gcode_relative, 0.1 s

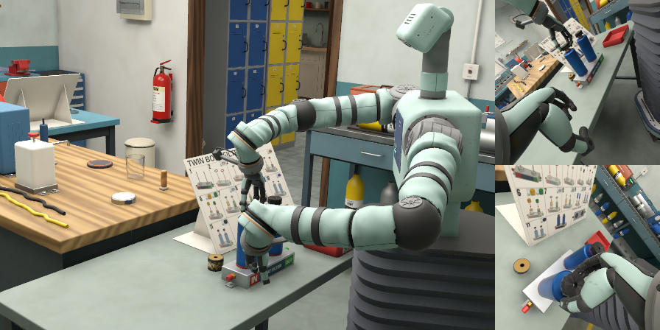R 448 41 201, 11 23 -97, -43 -86 -26, 43, tips 12 11 104, 18 67 105, 4 67 105. L 378 340 148, -16 -10 -98, -50 87 -1, 21, tips 14 -16 90, 14 -63 92, 5 -36 62. Base. Camera 243 1534 722, 14 -96 -26, -99 -15 4

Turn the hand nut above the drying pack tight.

T1 G91 G1 X0.0 Y0.0 Z0.0 A0.0 B-0.2 C-1.1 S28.9
T1 M100 (thumb) 0.0 1.7 0.0
T1 M100 (index) 0.0 -1.8 0.0
T1 M100 (middle) 0.0 -1.8 0.0
T2 G91 G1 X0.0 Y0.0 Z0.0 A0.0 B0.0 C0.0 S21.1
